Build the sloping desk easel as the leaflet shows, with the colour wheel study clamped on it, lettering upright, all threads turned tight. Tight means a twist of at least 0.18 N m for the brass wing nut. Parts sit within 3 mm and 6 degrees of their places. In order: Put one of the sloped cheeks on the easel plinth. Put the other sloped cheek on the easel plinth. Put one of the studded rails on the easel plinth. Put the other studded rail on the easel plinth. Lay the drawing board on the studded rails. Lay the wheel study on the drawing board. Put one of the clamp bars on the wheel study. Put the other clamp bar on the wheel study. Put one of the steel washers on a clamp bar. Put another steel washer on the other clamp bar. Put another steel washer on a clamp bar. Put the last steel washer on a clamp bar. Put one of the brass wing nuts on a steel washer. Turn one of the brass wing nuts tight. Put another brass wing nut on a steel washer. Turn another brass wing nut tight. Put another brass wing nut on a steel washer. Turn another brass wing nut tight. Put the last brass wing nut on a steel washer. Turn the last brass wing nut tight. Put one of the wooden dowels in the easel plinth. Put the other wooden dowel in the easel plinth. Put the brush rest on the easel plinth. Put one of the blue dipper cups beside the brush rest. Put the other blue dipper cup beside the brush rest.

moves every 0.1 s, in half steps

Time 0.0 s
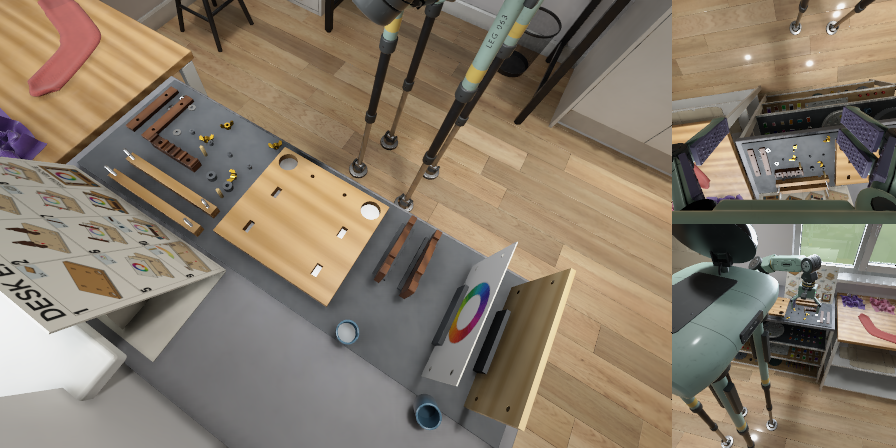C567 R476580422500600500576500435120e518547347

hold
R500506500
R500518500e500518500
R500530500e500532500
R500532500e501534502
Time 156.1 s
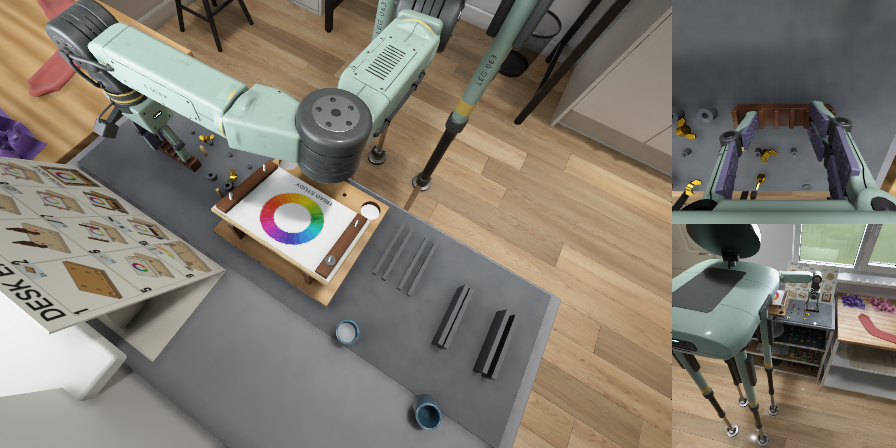C567 R420637348500600500416500554059e503582315

R500500500500500500490
R500500500500500500490
R500500500500500500490
R500492500500502500500
R500476500500504500500
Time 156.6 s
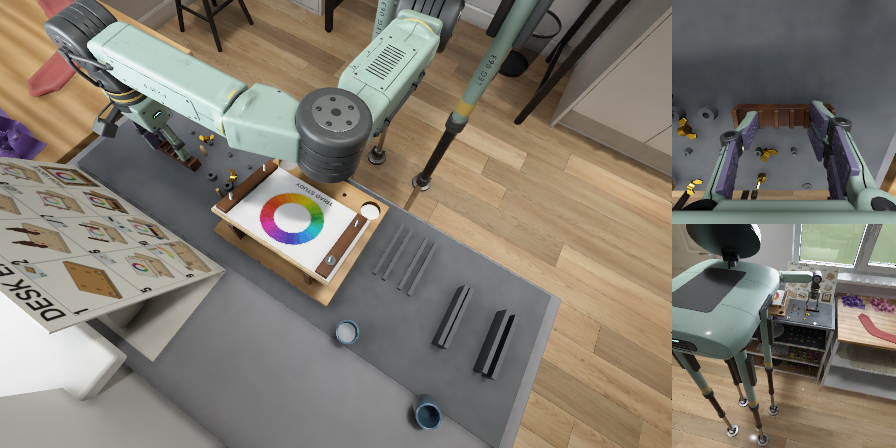C567 R420636348500600500416500554059e503582315

R500464506500518500500
R500462519500540500500
R501472534499562498500
R500484544500578500500
R501494548500588500500e480510511
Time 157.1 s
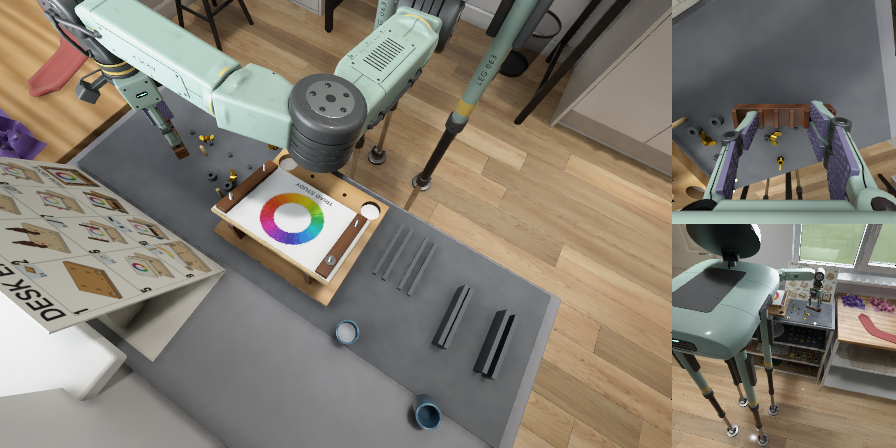C567 R420629356500600500452500588059e501578316

R501498548500592500500
R501498548500592500500
R501498548500590500500
R501502546502586499500
R501508546502578499500
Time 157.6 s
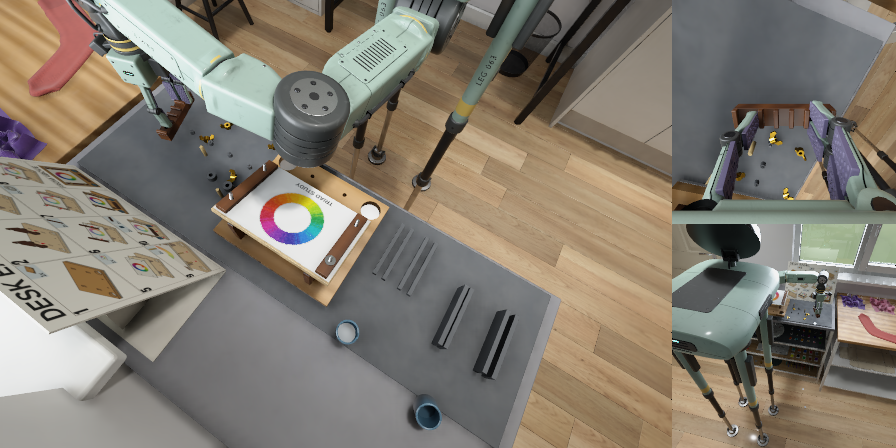C567 R420629368500600500530500595059e496580319

R501518534500560500500
R502526518500538500500
R499524504500518500500
R500512500500506500500
hold
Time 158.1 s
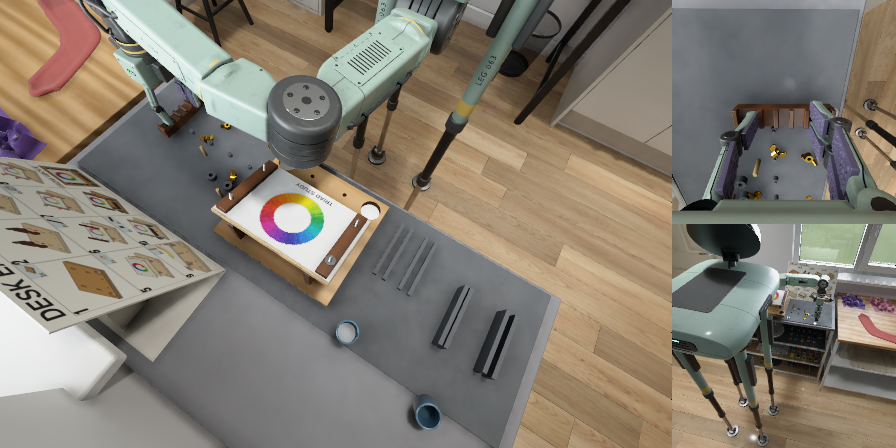C567 R420633372500600500553500585059e494583321

hold
hold
R500510500
R500518500500502500500
R500518500
R499512498
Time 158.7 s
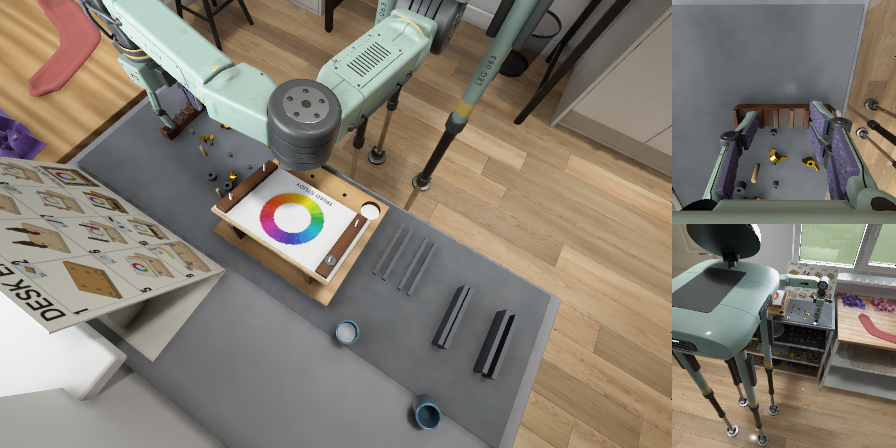C567 R420636372500600500554500584059e494584320

hold
R500502500
hold
hold
R500500500500500500511
hold
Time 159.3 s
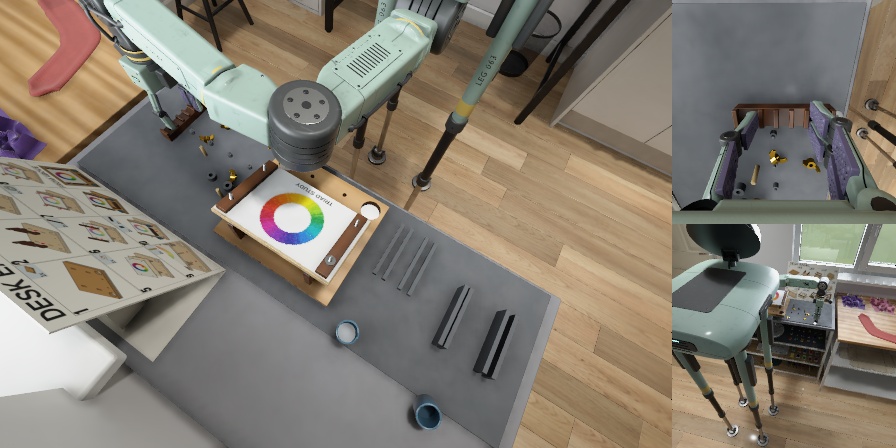C567 R420637372500600500554500584062e494585320

hold
hold
hold
hold
R500484500500500500460
R503468501500500500460
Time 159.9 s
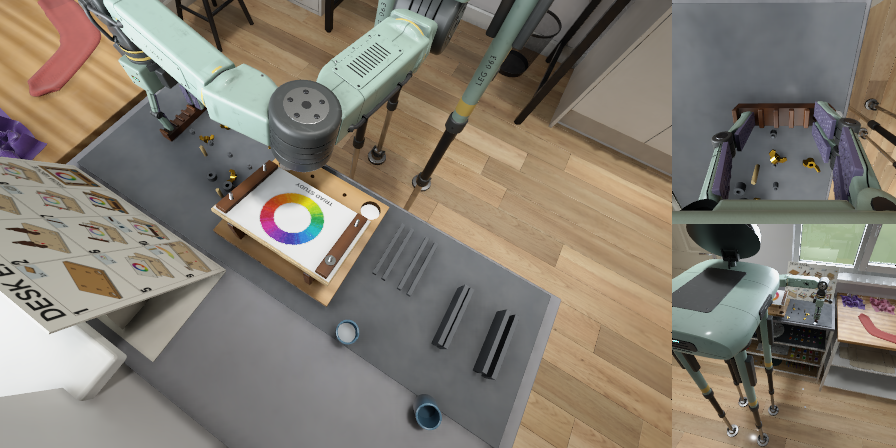C567 R420636372500600500554500584070e494584320

R508458506501500496460
R518462515500498487460e486464515
R537484536499496471460e474442530
R557510557498496456460e463444542
R562528559497496454460e460460545
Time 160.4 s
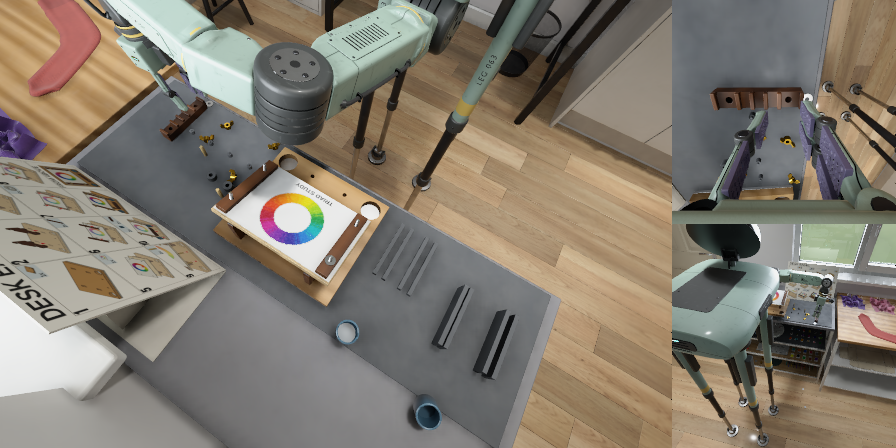C567 R428630379519598500551491585034e489574326

R552532550497496461466e463484540
R534534531497498473500
R515532514499498485500
R505522503500498494500
hold
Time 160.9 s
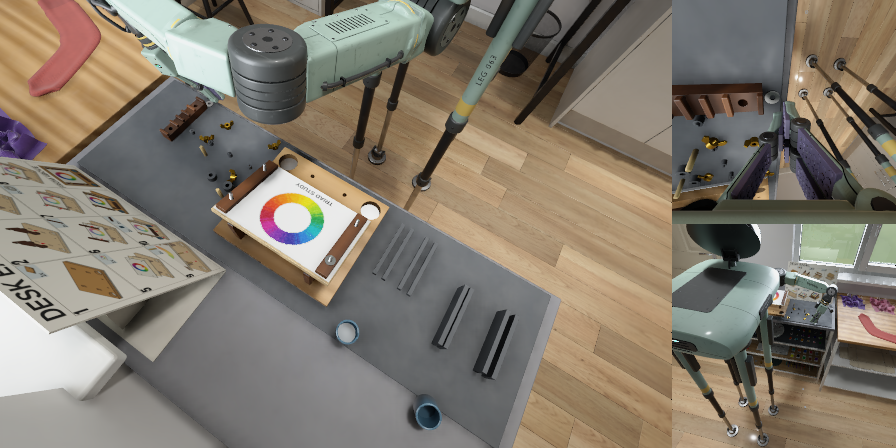C567 R435638386539592499546482587000e483574332

hold
hold
R498508501
R497514499
R497514497
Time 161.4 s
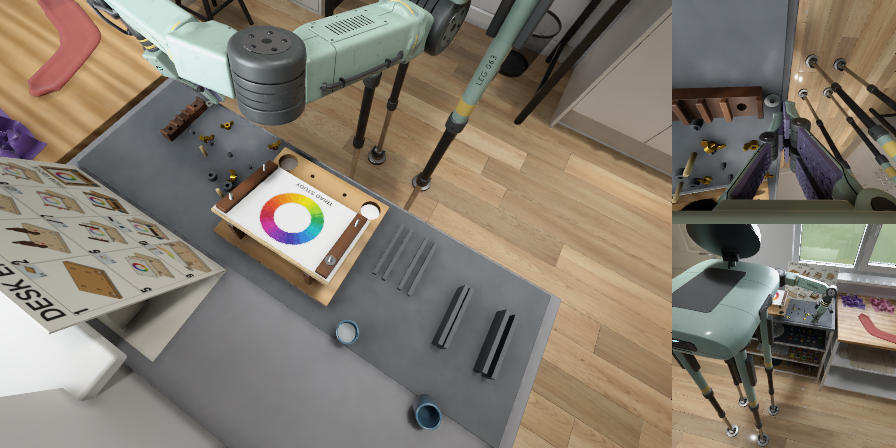C567 R435639386539592499546482587000e483575332

R498508494
R496502493
R495502491500500500500
R494502489
hold
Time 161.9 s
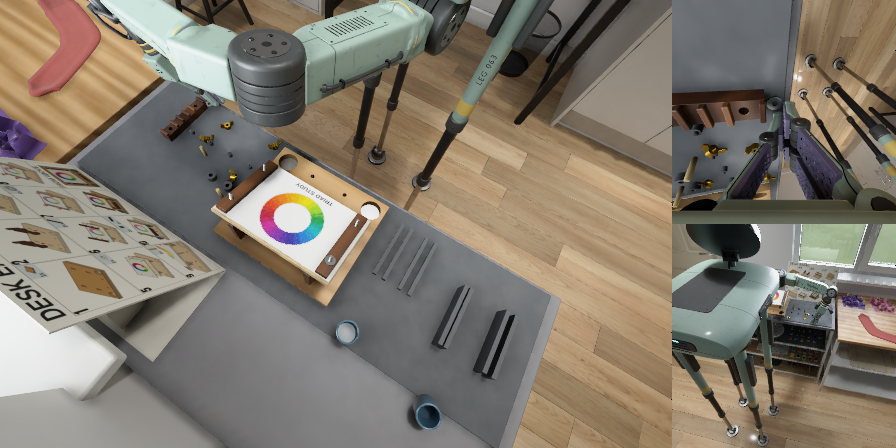C567 R435640385539592500547481586000e483575332

hold
hold
hold
hold
R499496498
R499492496
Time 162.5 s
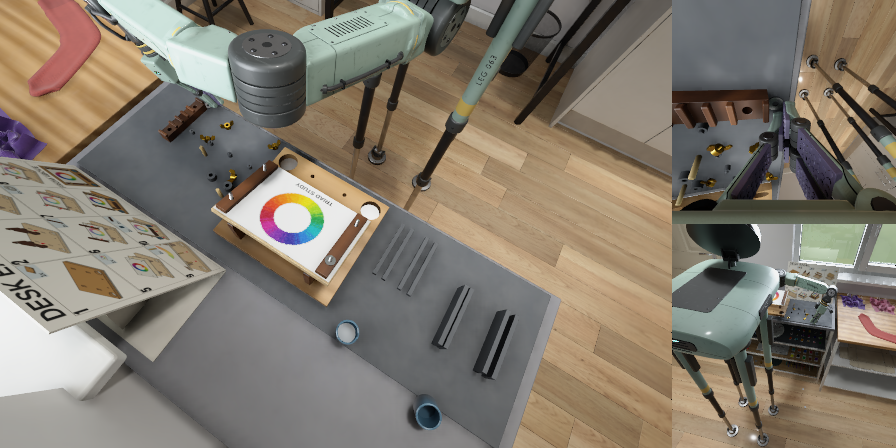C567 R434640384539592499546481587000e483575331

R497488497
R496490495
R496490495e501490502
R496492493e501480504
R495492491e502474506
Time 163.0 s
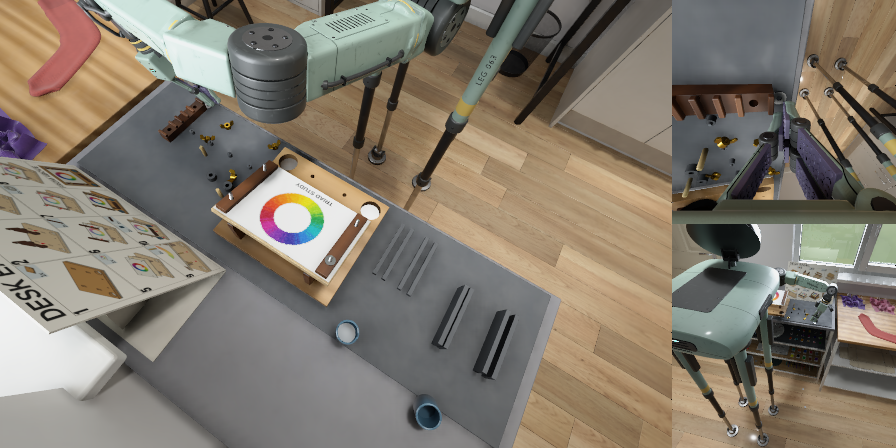C567 R433637383539592499546481587000e483572332

R493492492e502478506
R495494491e499488504
R495496491
R494498489
R492500490
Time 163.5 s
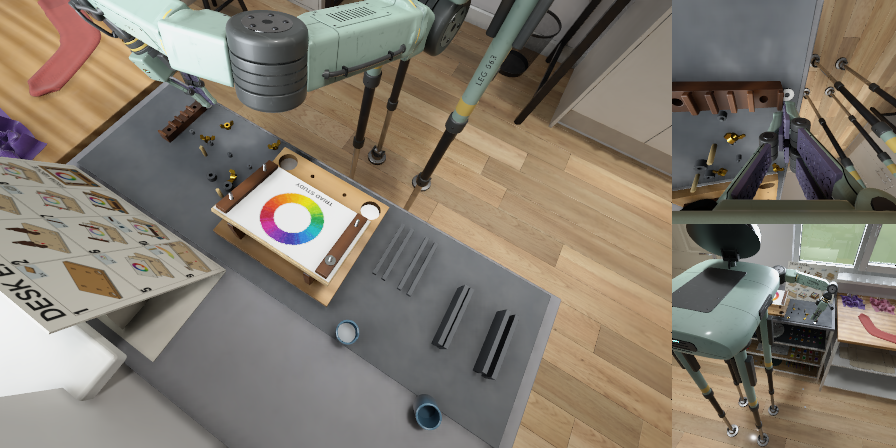C567 R432636380539592499546481587000e484569333

R492500488
R494498489
R499492496
R501488504
R501490504
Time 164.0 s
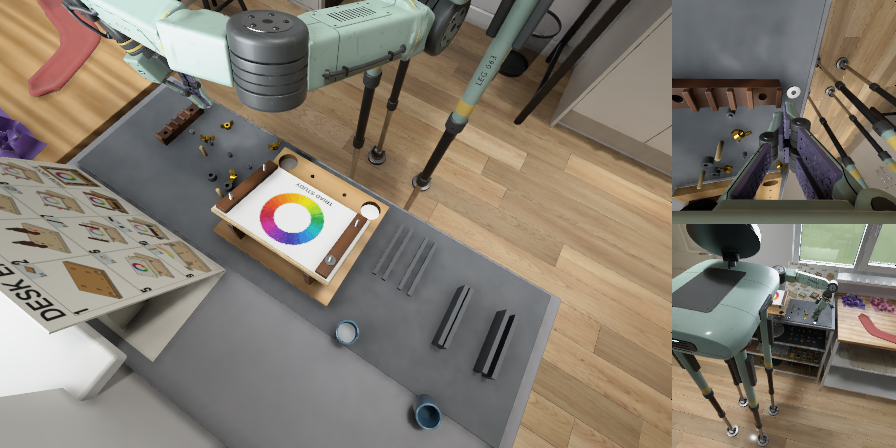C567 R431635379539592499546481587000e484569333

R501496502
hold
hold
R508506512490506501500
R515514525478512503500
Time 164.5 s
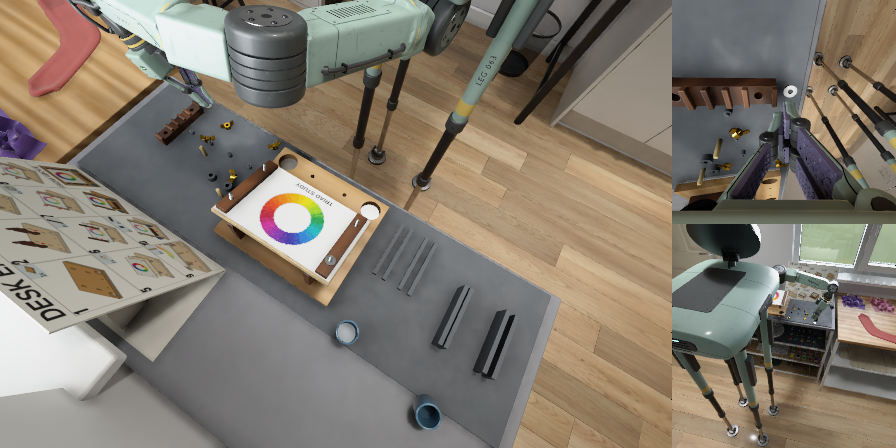C567 R432635380538592494549486586000e483568333

R519518532473514503500
R516518528476512504500
R509518516484508503500
R504518505
R497512497
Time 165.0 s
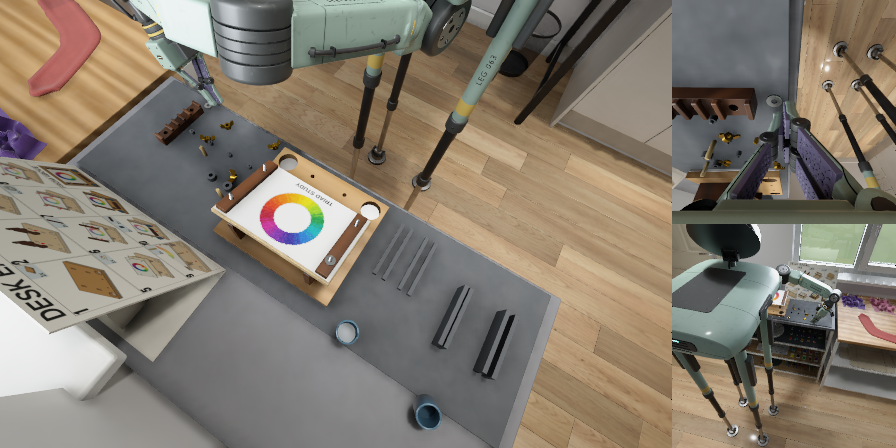C567 R435640385535591477555499584000e479566340

R496506493
R492502490500500500500
R489502485
R489502485
R494502489
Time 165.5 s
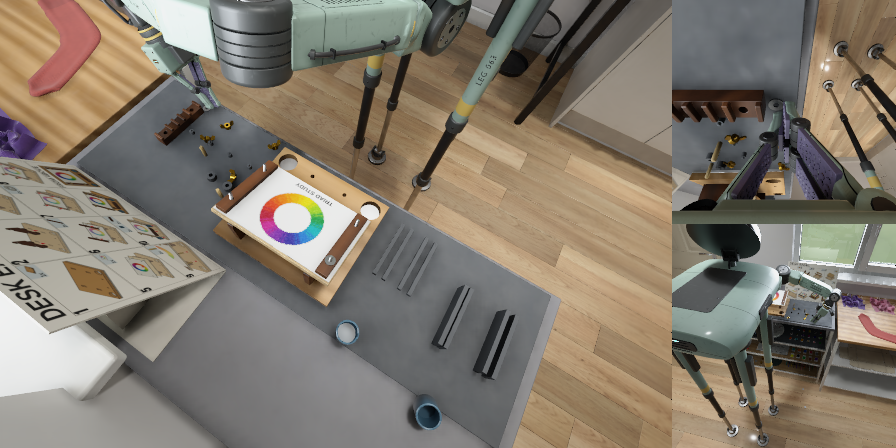C567 R433640383536591478555499583000e479567339

R496502493
hold
hold
hold
R504502499
R508502497
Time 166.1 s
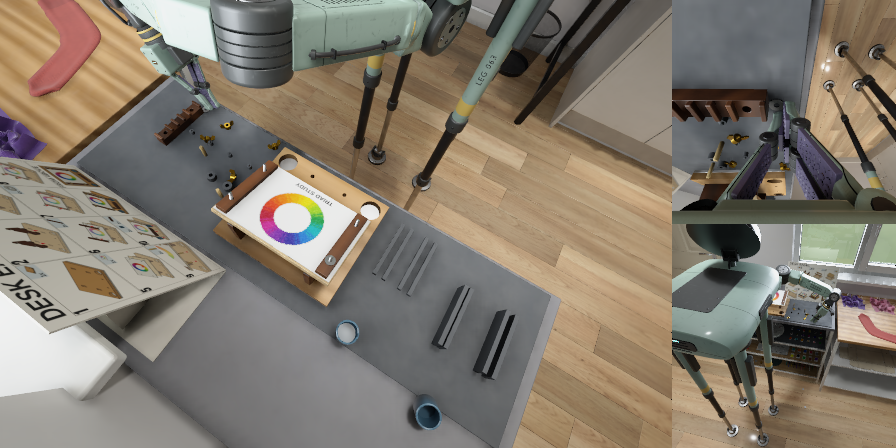C567 R433640382535591478555499584000e479566339

hold
R503502495
R499500496
R499498496
R499496498498502501500
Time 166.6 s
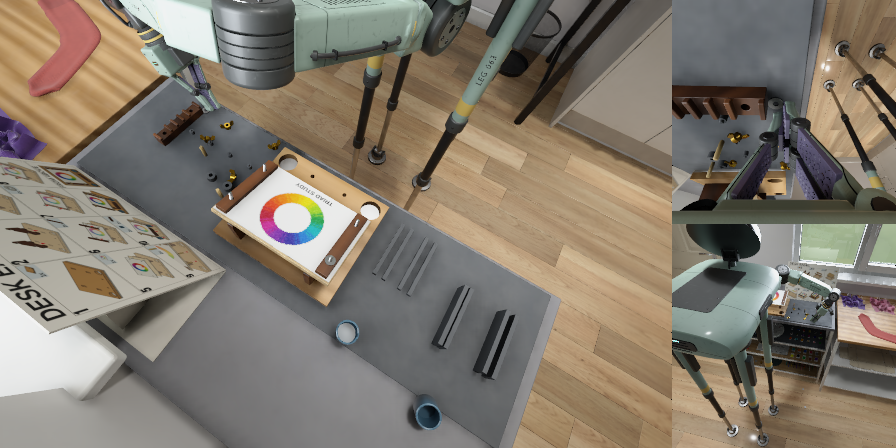C567 R433640381535591478555499583000e480566338

R499494498496502501500
R499494498494502502500
R497494499495502504500
hold
R500498500
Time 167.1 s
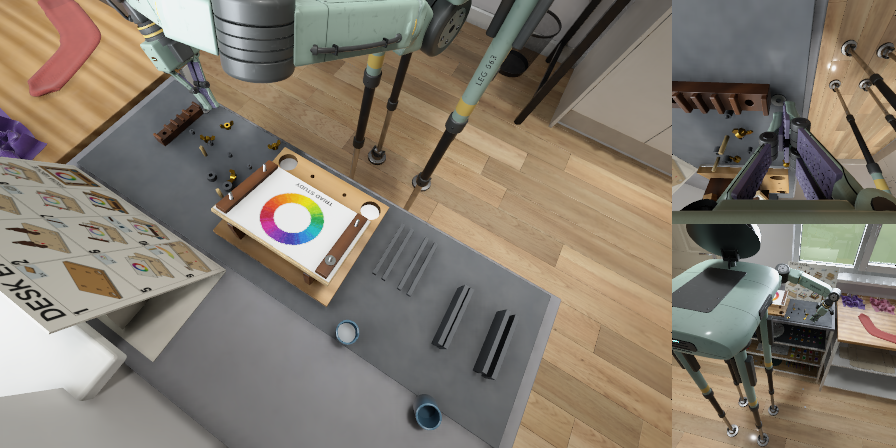C567 R433638381533591474556503583000e480565339

hold
hold
R501482502500500500524
R501462497
R501448485504500505500
R503446463508500512500
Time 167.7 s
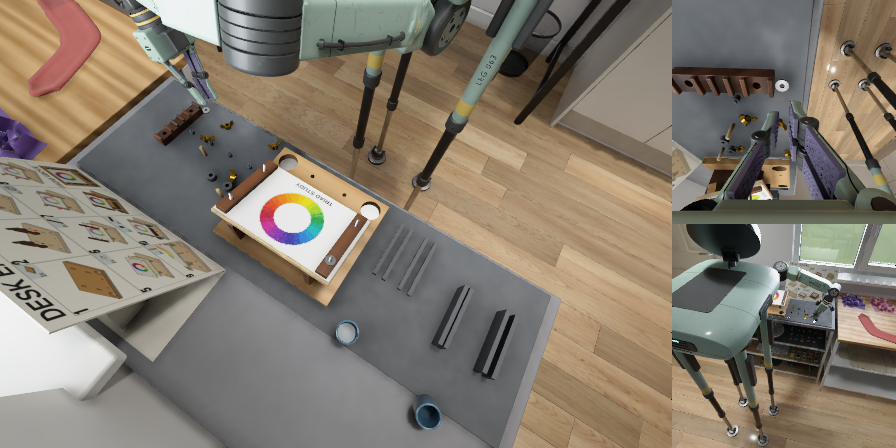C567 R433630379531592476556503583016e482561338

R508454430518498522500
R511460401523496530500
R513464386526496534500
R511470389525496532500
R511492412521498525500
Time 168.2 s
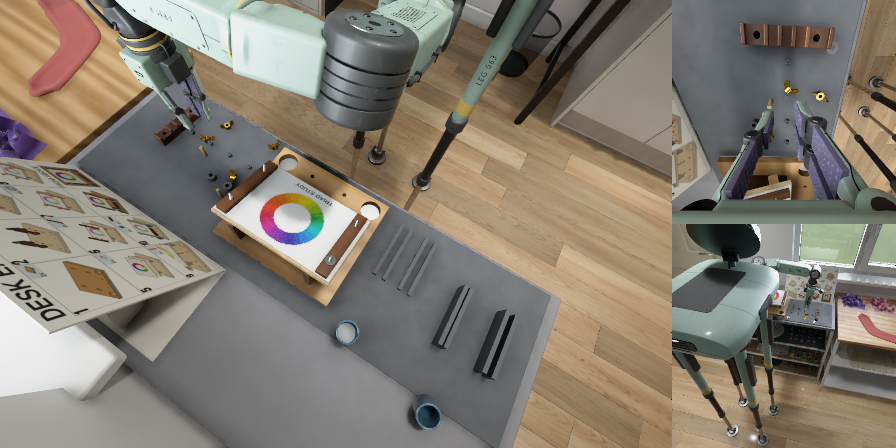C567 R436621353505600496553501585024e511558317

R506518441514498516500
R501536472
R499538492501500502500
R500524500
hold
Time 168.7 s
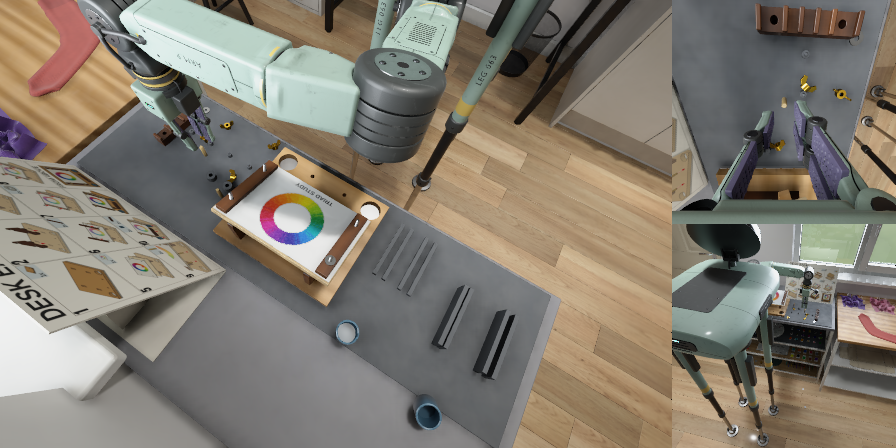C567 R437628348500600500553500585024e519564311

hold
hold
R500518500
R502536499
R502544499
R500538500
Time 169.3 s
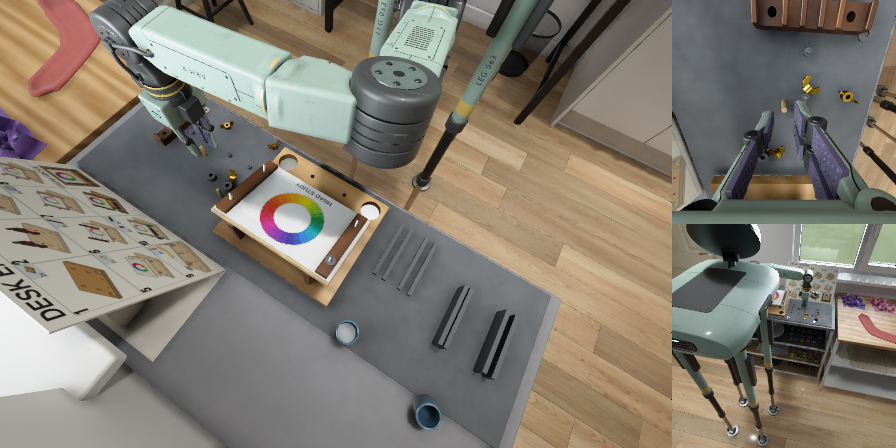C567 R437633348500600500553500585024e519566311

R500522500
hold
hold
hold
R500500500500500500476
hold
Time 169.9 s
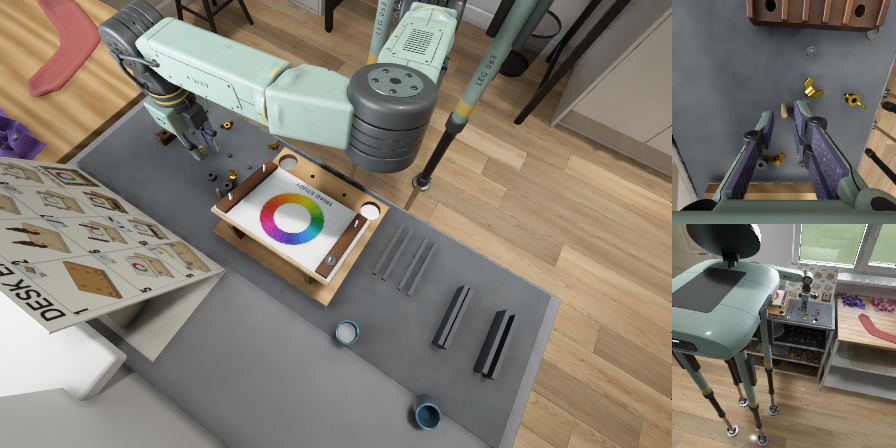C567 R437636348500600500553500585024e519568310

hold
hold
hold
hold
hold
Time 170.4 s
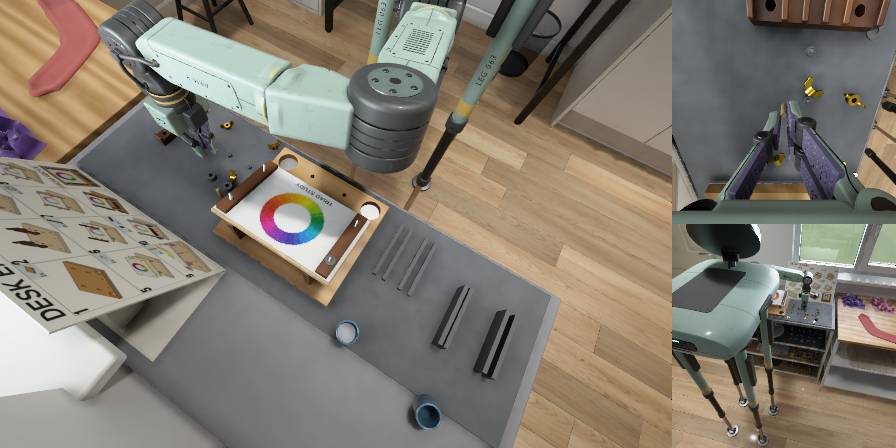C567 R437636348500600500553500585007e519568310

hold
hold
hold
R501490502
R499470503
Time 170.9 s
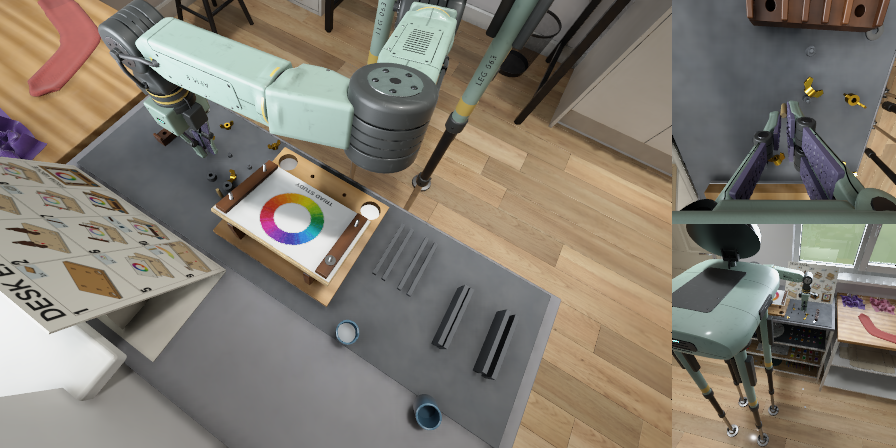C567 R437636348500600500553500585006e519567310

R499460522
R495466554
R492480591500502500500
R489490613500504500500
R489500624502504499500
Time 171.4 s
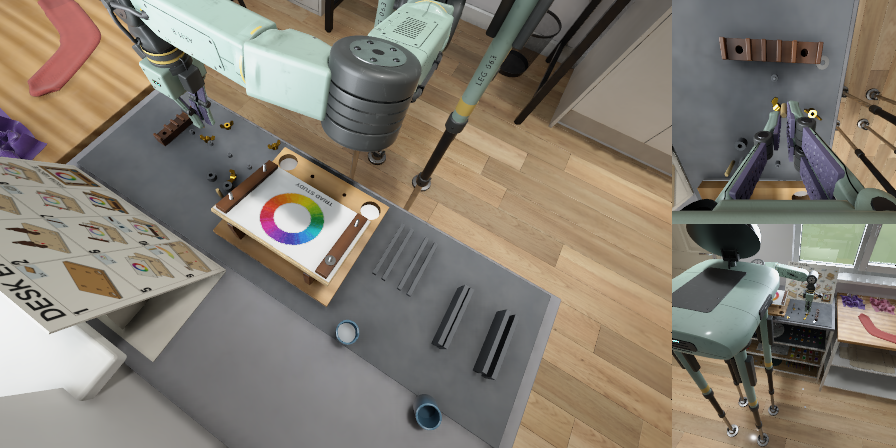C567 R435629364500600499554501584006e511562315

R490506617502504499500
R493518587
R497532547
R499532515
R501518502
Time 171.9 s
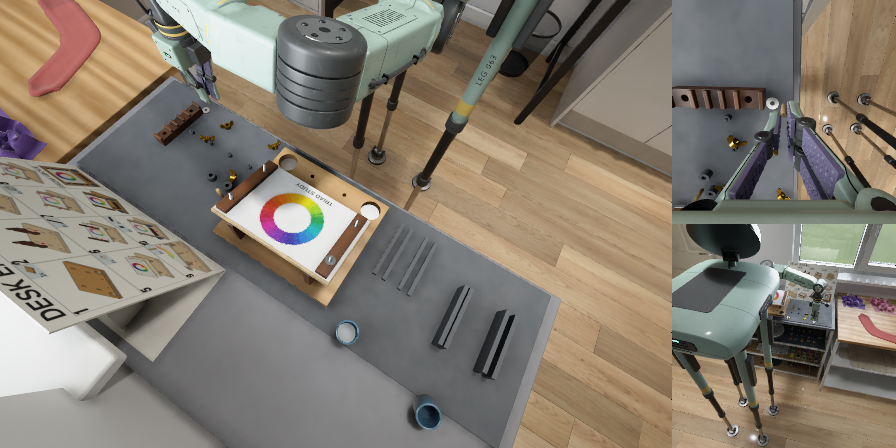C567 R434634383500600500556500583006e499563322

hold
hold
hold
R506502485
R510506473
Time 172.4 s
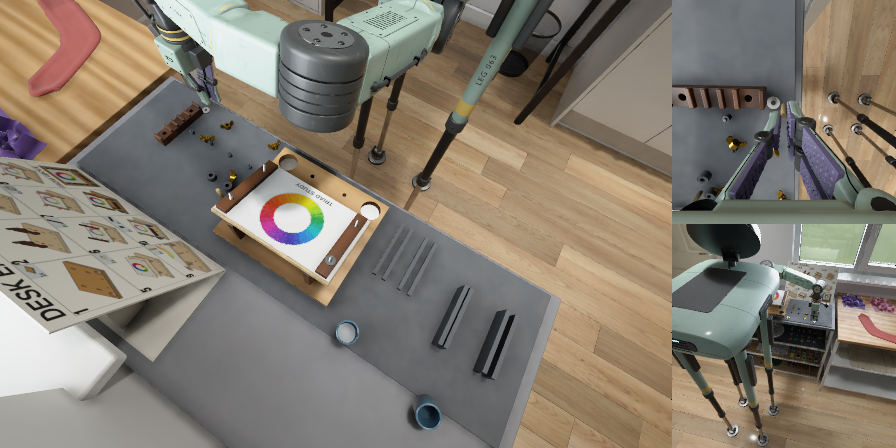C567 R434635381500600500556500583006e500564321

R506508473
R496508482
R491504492
R492502503
R500500513
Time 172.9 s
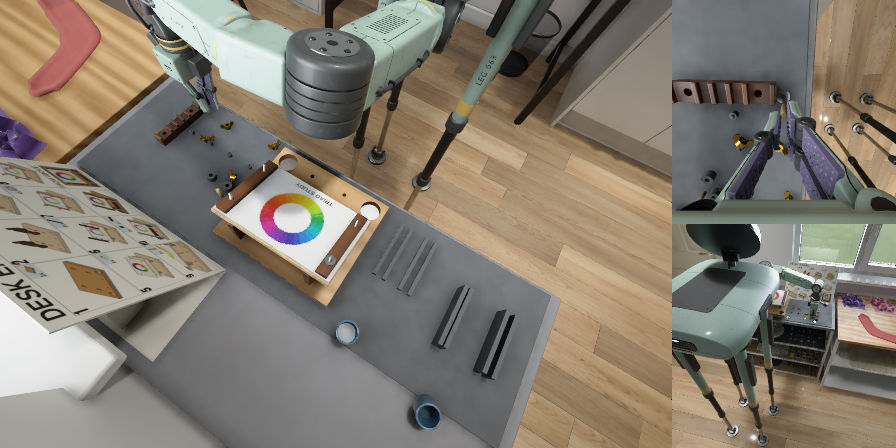C567 R434636379500600500556500583006e502565319

R505500522
R499500523
R492500521
R492500513
hold
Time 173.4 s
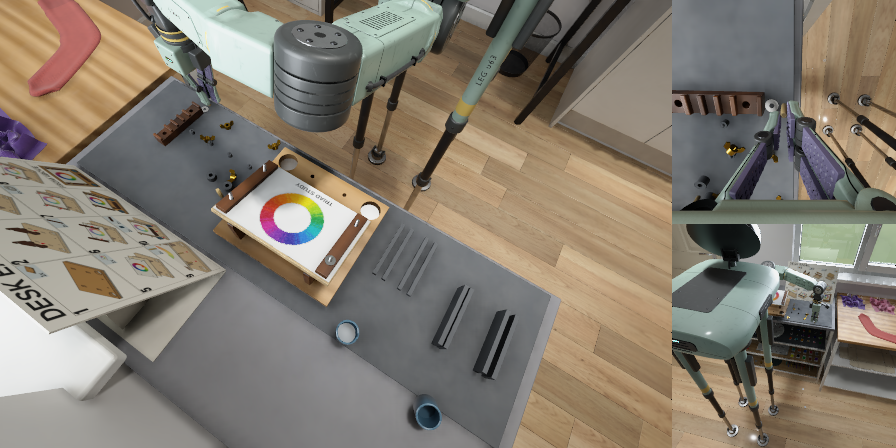C567 R433636384500600500556500583006e498564322

hold
hold
R499502496500506500500
R496502495500508500500
R496502495500506500500
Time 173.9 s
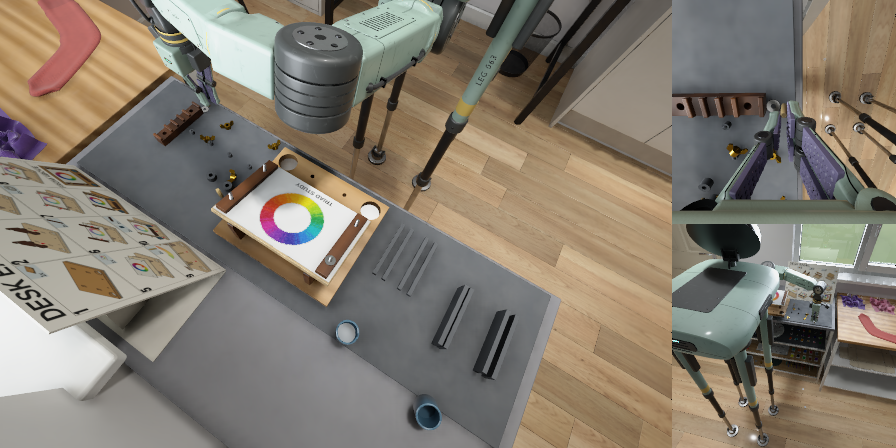C567 R433636383500600500559500581006e498565321

R497500497
R499498496
R499496496
R497494499
R497494499
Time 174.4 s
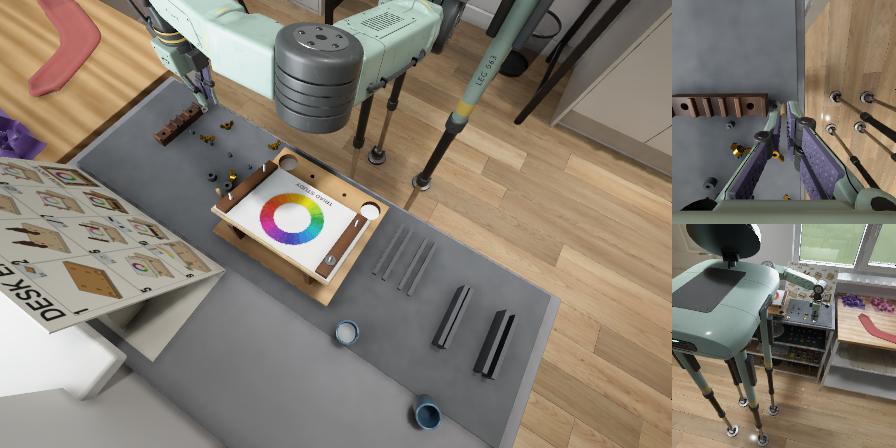C567 R432635382500600500559500581006e499565321

R499494498
R499494498
hold
hold
hold
R500500500488498508500
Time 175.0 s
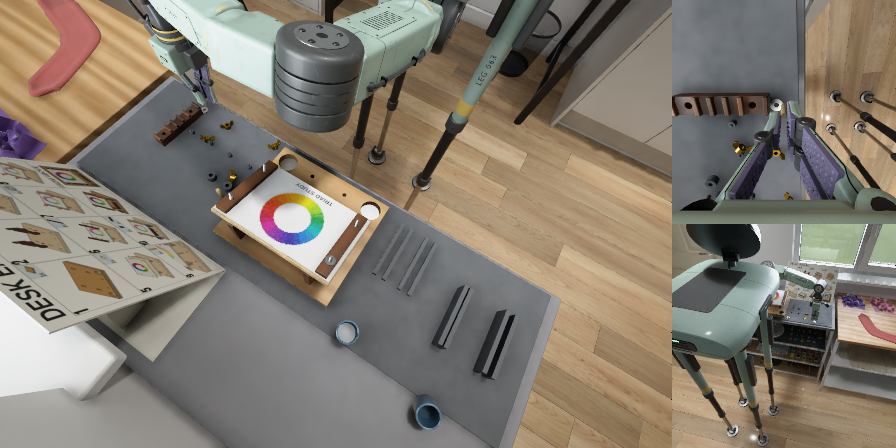C567 R432635382500600500559500581006e499564321

R501502502474494517500e490482514
R501502504466492524500e483486518
R503502501466492524500e477498518
R503502501473494520500e478502516
R501504502483496512500e482510510
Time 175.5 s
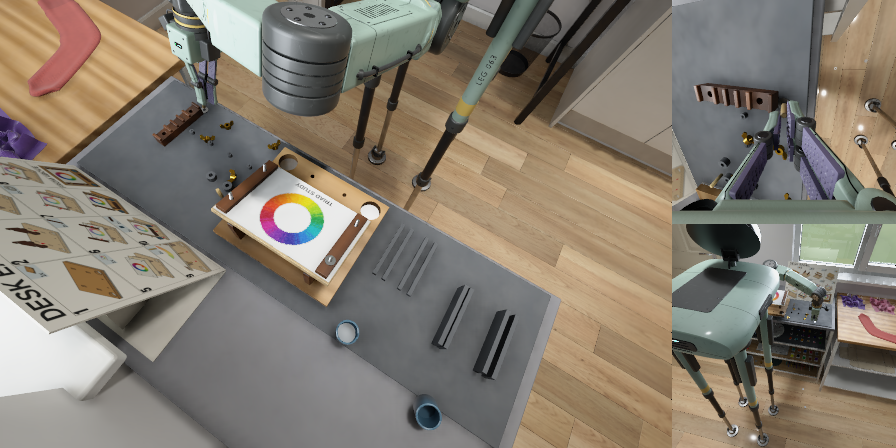C567 R432635382483595475552530580006e495562325

R500508500491498505500
R499510498
hold
hold
hold
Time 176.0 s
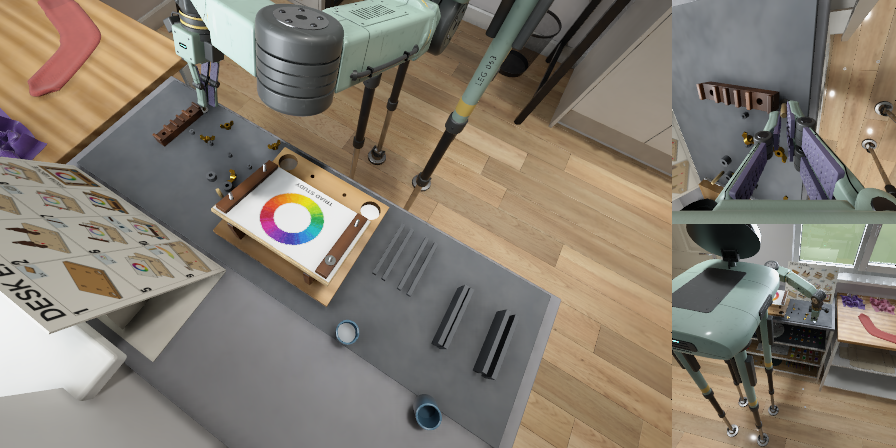C567 R432637382482594471550535579006e493563326

R508502497
R515502495
R518502492
R517502488502498499500
R511500484507500496500
